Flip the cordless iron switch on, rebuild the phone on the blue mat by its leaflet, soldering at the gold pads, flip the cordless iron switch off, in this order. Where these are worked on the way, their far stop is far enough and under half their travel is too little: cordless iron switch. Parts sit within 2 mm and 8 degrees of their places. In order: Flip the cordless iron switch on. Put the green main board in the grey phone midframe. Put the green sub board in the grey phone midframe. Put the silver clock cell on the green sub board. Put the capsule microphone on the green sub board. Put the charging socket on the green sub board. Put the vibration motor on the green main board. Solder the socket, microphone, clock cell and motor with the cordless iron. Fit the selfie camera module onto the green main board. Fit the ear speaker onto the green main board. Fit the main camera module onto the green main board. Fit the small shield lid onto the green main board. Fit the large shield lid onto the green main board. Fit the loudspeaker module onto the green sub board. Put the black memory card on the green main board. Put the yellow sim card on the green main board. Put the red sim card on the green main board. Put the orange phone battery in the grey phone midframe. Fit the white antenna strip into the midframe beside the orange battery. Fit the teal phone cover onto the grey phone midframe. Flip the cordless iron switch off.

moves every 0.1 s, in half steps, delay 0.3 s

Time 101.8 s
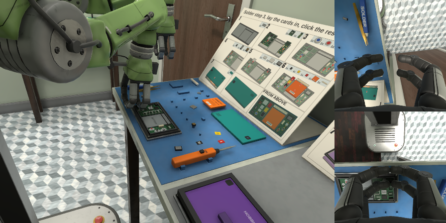C531 R476582388484598493461500592000t518493630i518507629m482509631r482492631e458519320 L496565450500600500476500597029t518522630i518478631m482478630r482522631e431515410

Rt500499500i500499500m500498499r500502499
Rt500498501i500502501m500500499r500500499
Rt500497501i500503501m500501500r500499500
Rm500502500r500498500
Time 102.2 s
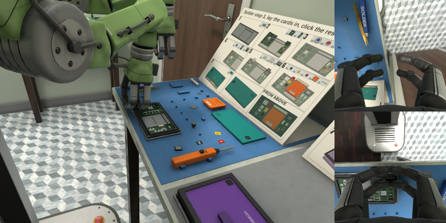C531 R476583388484598493461500592000t518493630i518507629m482509631r482492631e458519321 L496565450500600500476500597029t518522630i518478631m482478630r482522631e431515410

hold
Rm500501500
hold
R501492498
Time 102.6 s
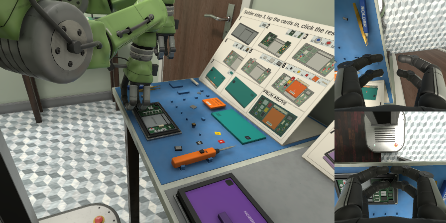C531 R476583388484598493461500592003t518490631i518509630m482510630r482490630e458519321 L496565450500600500476500597029t518522630i518478631m482478630r482522631e431515410

R502486499501500498500t500503500i500497500m500497500r500503500
R515486507507500483500t500505500i500495500m500495500r500505500
R528490512514502469500t500505500r500505500
R535496515516502461500t500500499i500499500m500499500r500501500
R536504513515500463500t500502498i500496498m500497498r500504498
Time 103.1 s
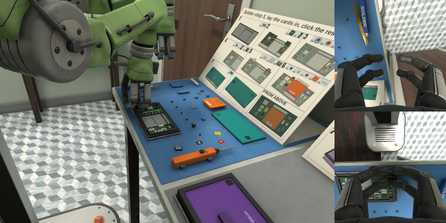C531 R477582388484599493461500592003t518491631i518509631m482510630r482490631e458519320 L496565450500600500476500597029t518522630i518478631m482478630r482522631e431515410

R522508509511500476500m500496498
R508508502t500505498i500492496m500493496r500507496
R501512498t500502499i500496498m500497498r500503498
R498514499t500502499i500497498
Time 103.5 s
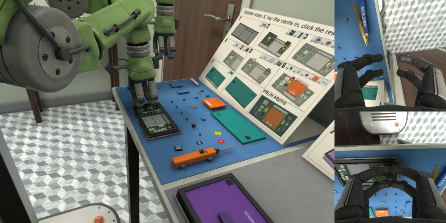C531 R485581392511599504461500592000t518493630i518506631m482507630r482493631e456520316 L496565450500600500476500597029t518522630i518478631m482478630r482522631e431515410

R498516499
R499518498t500508496i500489494m500489493r500511493
R499516498t500513492i500481487m500481486r500519486
Rt500516490i500478484m500477482r500522482
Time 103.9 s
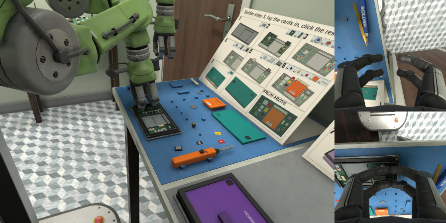C531 R486583392512599506461500592000t518494629i518505629m482506630r482494630e455521315 L496565450500600500476500597029t518522630i518478631m482478630r482522631e432515410

Rm500478483r500522483
Rt500515491
R499512498m500479484r500521484 L499500498t500497500i500503500m500502500r500497500
R499504498t500511494i500483490m500484489r500516489 L497504489t500495500i500505500m500505500r500495500
R499494496t500502500i500495498m500496497r500504497 L495508475i500505500r500495500
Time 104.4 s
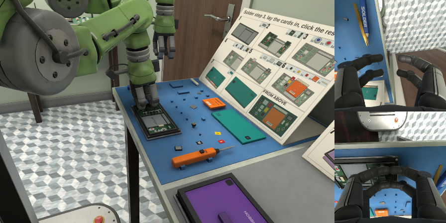C531 R486584392512599506461499592000t518494628i518506629m482505629r482495629e456521315 L496565450500600500476500597029t518522630i518478631m482478630r482522631e432515410

R499482496t500495502i500505502m500505501r500495501 L491514453499492502500t500497500i500505500m500505500r500495500
R505474491t500495502i500506502m500506502r500494501 L485522433499482504500t500498500i500505500m500505500r500495500
R523472473t500496501m500505501 L479528416498460506500t500497500i500504500r500495500
R543472452499500502500 L476530412496442507500t500497500m500503500
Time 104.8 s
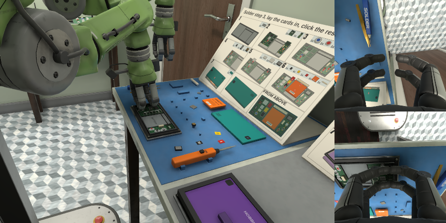C531 R486583392512599505461500592000t518494629i518505629m482505629r482494630e455521315 L496567447500600500475500597019t518518630i518483631m482482630r482518631e430516409

R564472432497500503500 L475528417494432507500t500499500i500501500m500500501r500499500
R581476418497500503500 L473526429494430507500t500497498i500507497m500506498r500494497
R590478410497500503500 L475522438492428506500t500499500i500501500m500501500r500499500
R590480408496500505500 L473520444490430505500t500497498i500505497m500506497r500494497
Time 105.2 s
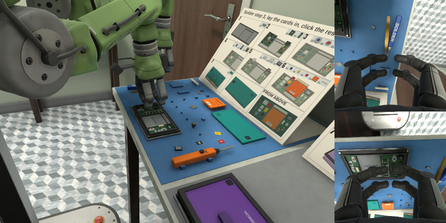C531 R492577385511599506461499592005t518489631i518510631m482511630r482489630e455520312 L492573430496600498446500584012t518515631i518487631m482486630r482513631e424519404

R590480408494500505500 L472518448490430505500t500499501i500497501m500498501r500502501
R590480410495500503500 L473516452491432503500m500498501
R590480410495500503500 L476512462491440502500
R590480408496502505500 L478510468491452502500r500502501
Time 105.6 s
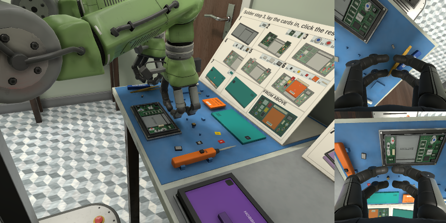C531 R511573367507600504461499592005t518489631i518511631m482511630r482489631e453519309 L486577417495599490411500546006t518512629i518491629m482490629r482509629e417521401

R590480408496502505500 L485512479496470501500
R587482411494500505500 L491514487498486499500
R578486421495500503500 L496510493
R563488437495500503500
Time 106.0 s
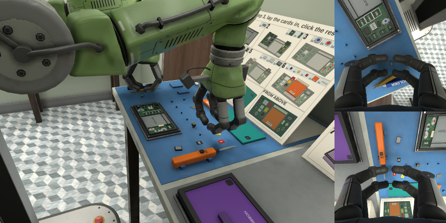C531 R529569348503600503462499592005t518489631i518511631m482511630r482489631e458517312 L482580409498599483400500508009t518512630i518488630m482488630r482512630e409523399

R540490456
R525492472
hold
R501498496
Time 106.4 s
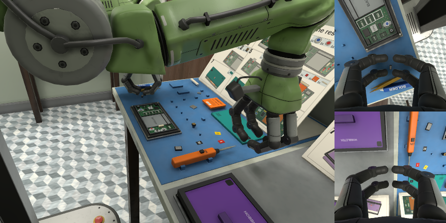C531 R545566332500600500461500592005t518489631i518511631m482511630r482489631e469514314 L482582408499598483400500504009t518512630i518488630m482487630r482512630e408523398

R498498499500500500500
hold
hold
L498506499
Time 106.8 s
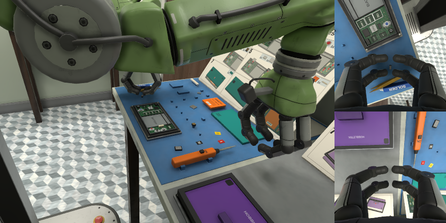C531 R547565330500600500461500592005t518489631i518511631m482511630r482489631e472514313 L481582408499598483400500504009t518512630i518488630m482487630r482512630e407523398

L496512499
L496516501
Re498488499 L498516501e500504500
L500512500
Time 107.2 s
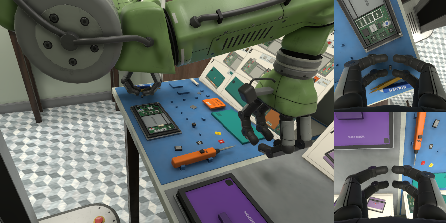C531 R547565330500600500461500592005t518489631i518511631m482511630r482489631e472513313 L481582408499598483400500504009t518512630i518488630m482487630r482512630e407523398

L500506500
R498500499
hold
Lt500497500i500502500m500502500r500497500
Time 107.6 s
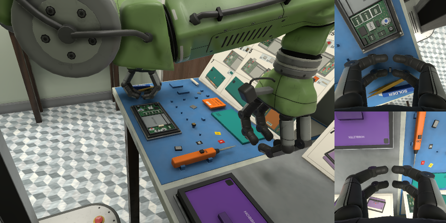C531 R547565330500600500461500592005t518489631i518511631m482511630r482489631e472512313 L481586408499598483400500505009t518512630i518488630m482487630r482512630e407524398

L498500499t500495500i500505500m500505500r500495500
Lt500495500
Lt500496500i500505500m500505500r500495500
Lt500496500i500505500m500505500r500496500
Lt500500499i500502499m500502499r500497499
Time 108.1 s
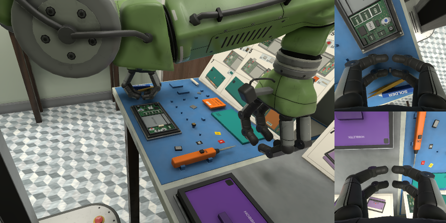C531 R547565330500600500461500592005t518489631i518511631m482511630r482489631e472512313 L481586408499598483400500504005t518510630i518489630m482489630r482510631e407524398

Li500502498m500503498r500497498
Lm500503497r500497497
hold
hold
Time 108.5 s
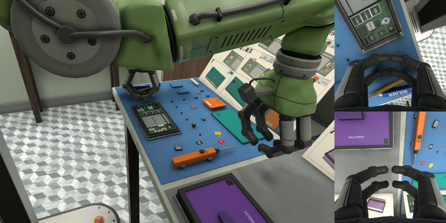C531 R547565330500600500461500592005t518489631i518511631m482511630r482489631e472512313 L481586408499598483400500505000t518507631i518493631m482492631r482508631e407524398

L498494499
L499486498500502500500
L499484489500512500500
L497486480500524500500
L497490474500538500500
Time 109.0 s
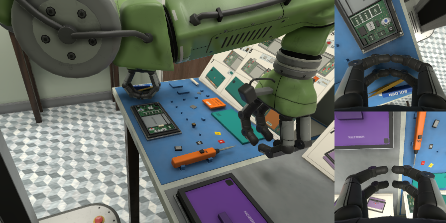C531 R547565330500600500461500592005t518489631i518511631m482511630r482489631e472512313 L481585408499598483400500505000t518507630i518494630m482491631r482508631e407524398

L498492470500550500500
L499494468500556500500
L499494468498558499500
L498498470498558499500
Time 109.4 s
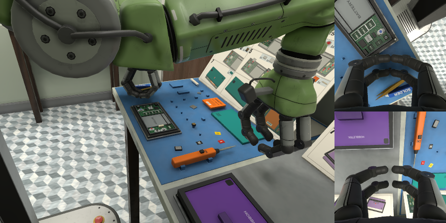C531 R547565330500600500461500592005t518489631i518511631m482511630r482489631e472512313 L481583403495599483403500525000t518507630i518494630m482491631r482508631e408523399

L498498470500558500500
L498496470500558500500
L498496470500558500500
L499498477500550500500
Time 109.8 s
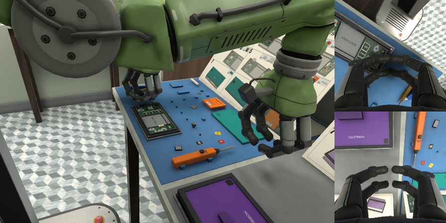C531 R547565330500600500461500592005t518489631i518511631m482511630r482489631e472512313 L481582397489599487422500563000t518507630i518494630m482491631r482508631e410523400

L497498480500538500500
L498498487498526499500
L497500491498516501500
L497500495500508500500
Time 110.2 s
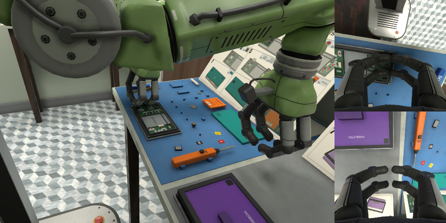C531 R547565330500600500461500592005t518489631i518511631m482511630r482489631e472512313 L481582392485599492452500588000t518507630i518494630m482491631r482508631e413522401

hold
hold
L500502500
hold
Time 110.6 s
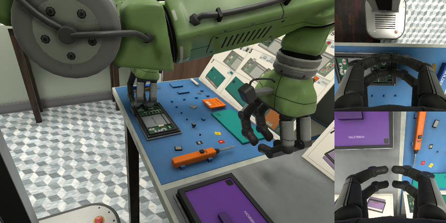C531 R547565330500600500461500592005t518489631i518511631m482511630r482489631e472512313 L481582390484599494462500592000t518507630i518494630m482491631r482508631e414522401

L498504499
L498504501
L498504501
hold
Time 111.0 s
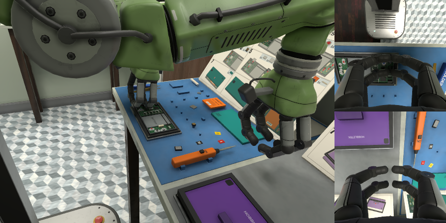C531 R547565330500600500461500592005t518489631i518511631m482511630r482489631e472512313 L481582390484599494462500592000t518507630i518494630m482491631r482508631e414522401

Li500500499m500502499r500498499
L500500500t500501500i500498500m500500499r500500499
Lt500502501i500497501m500499500r500501500
Li500497501m500498500r500502500
hold
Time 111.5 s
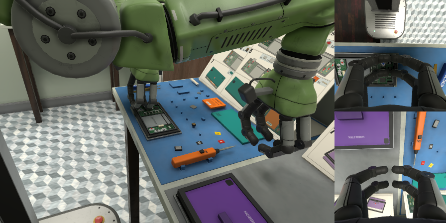C531 R547565330500600500461500592005t518489631i518511631m482511630r482489631e472512313 L481583390484599494462500592000t518507630i518493630m482491631r482508631e414522401

Lt500501500
hold
L498498499
L498494499
L502490501501500496500t500496500i500503500m500503500r500497500
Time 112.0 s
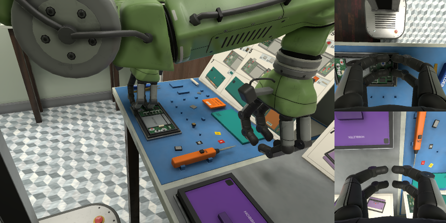C531 R547565330500600500461500592005t518489631i518511631m482511630r482489631e472512313 L481583390484599494462500592004t518510631i518490630m482490630r482510631e414522401

L515490507507500483500t500495500i500505500m500505500r500495500
L530492513514500469500t500495500r500495500
L537498517516500461500t500500499i500501500m500501500r500499500
L533504514513500462500t500498498i500504498m500503498r500497498
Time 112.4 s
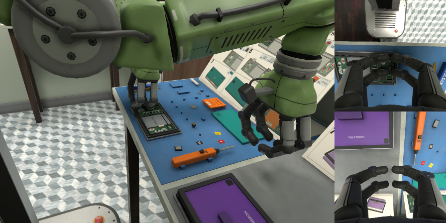C531 R547565330500600500461500592005t518489631i518511631m482511630r482489631e472512313 L482582390487599494462500592001t518508631i518491631m482491630r482509631e414522401

L521508508509500478500r500496498
L506508502t500494497i500509495m500508495r500492495
L500512500t500498499i500503498m500503498r500497498
L498516499t500498499m500503499
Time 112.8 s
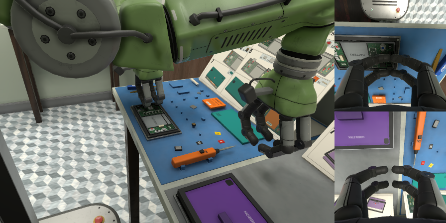C531 R547565330500600500461500592005t518489631i518511631m482511630r482489631e472512313 L489582394509600504462500592000t518507630i518493631m482493631r482507631e407523402

L498518499t500495498i500507496m500507496r500493496
L498520501t500489494i500516490m500516489r500484489
L498518501501500498500t500484490i500523484m500523482r500477482
L498518501t500485491i500522485
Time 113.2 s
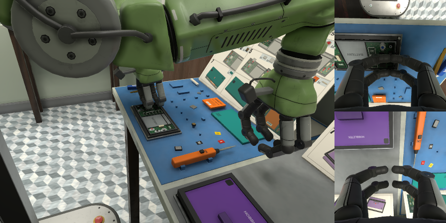C531 R547565330500600500461500592005t518489631i518511631m482511630r482489631e472512313 L490584394512599505462500592000t518506629i518494629m482494630r482506630e406523402

Lt500486492m500521484
Lr500478483
L498514501i500522486r500479484
L498504501t500491496i500515492m500515490r500485490
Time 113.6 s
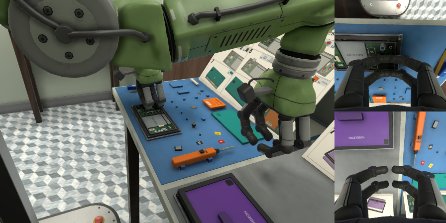C531 R546565330500600500461500592005t518489631i518511631m482511630r482489631e472512313 L490584394513599505462500592000t519505627i518494628m482495629r482505629e406523402

L498494499t500500501i500503499m500503497r500497497
L503488497500500500500t500506502i500495502m500495501r500505501
L512484489499500502500i500495502
L531488472497500510500t500507501i500493501m500492501r500507501
L552494451493500517500m500494501
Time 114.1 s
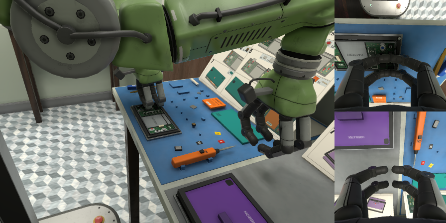C531 R547566330500600500461500592005t518489631i518511631m482511630r482489631e472512313 L490584394512599505462500592000t519505629i518494629m482495629r482505630e406523402

L577496431489500524500r500504500
L588498422487500530500
L581496426488500528500r500501500
L561498441489498522500
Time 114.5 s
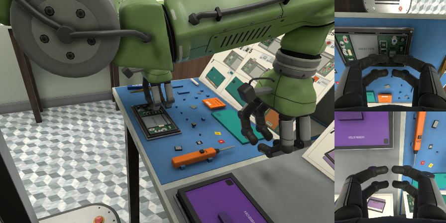C531 R547565330500600500461500592005t518489631i518511631m482511630r482489631e472512313 L497582388506600503462500592009t519513630i518488630m482488630r482512630e417523400

L538498463494498513500
L518500480496500505500
L504500493
hold
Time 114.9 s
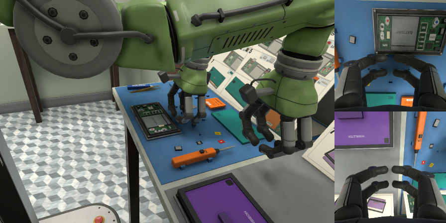C531 R547566330500600500461500592005t518489631i518511631m482511630r482489631e472512313 L513582373486599495461500592012t519514630i518487630m482486631r482514630e446518393

hold
hold
hold
hold
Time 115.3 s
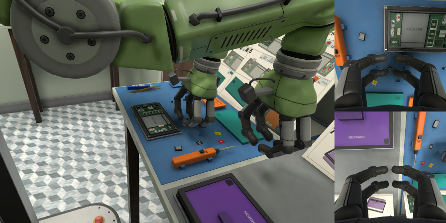C531 R547565330500600500461500592005t518489631i518511631m482511630r482489631e472512313 L515582370484598493461500592012t519514630i518486630m482486631r482514630e451516392

L498504501
L499510502
L499510502
L498506499
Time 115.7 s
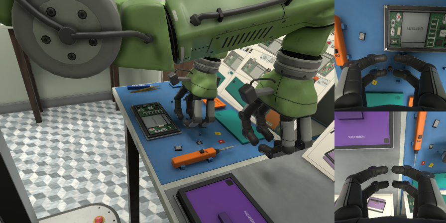C531 R547566330500600500461500592005t518489631i518511631m482511630r482489631e472512313 L516582370484598493461500592012t519514630i518486630m482486631r482514630e451516392

L498504499
hold
hold
Lt500497500i500502500m500503500r500497500
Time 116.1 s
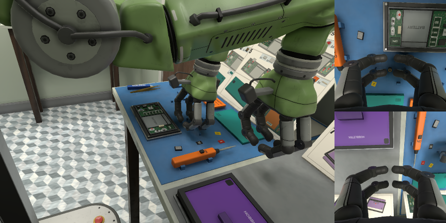C531 R547565330500600500461500592005t518489631i518511631m482511630r482489631e472512313 L516584370484598493461500592012t519514630i518486630m482486631r482514630e451516392

Lt500495500i500504500m500505500r500495500
Lt500495500m500505500
Lt500496500i500504500m500505500r500495500
Lt500497500i500504500m500500499r500501500
Lt500497500i500504500m500500499r500500499
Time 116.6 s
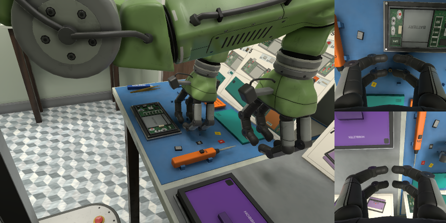C531 R547565330500600500461500592005t518489631i518511631m482511630r482489631e472512313 L516584370484598493461500592009t519512630i518487630m482487631r482513630e451516392

Lt500496500i500505500r500500499
L498500501t500500499i500502499m500504499r500496499
Lr500496498
Lm500504499
